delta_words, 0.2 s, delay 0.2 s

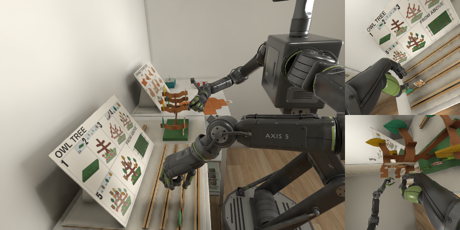R 108 377 885, 16 -36 -92, -76 55 -35, 0, tips 33 78 95, 29 110 121, 5 40 64, -10 37 59, -22 37 55. L -12 427 416, -6 100 1, 99 6 -13, 20, tips 15 -29 124, 24 -64 125, 7 -64 126, -10 -40 66, -22 -39 60. Base. Camera 554, -3 44 90, 100 7 0

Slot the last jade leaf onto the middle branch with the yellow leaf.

R right 0 tipaway 0t500501499i500500500m500500500r500500500l500500500 L left 6 down 32 near 39 tipaway 0 open 1t500500500i500500500m500500500r500500500l500500500 B500500500
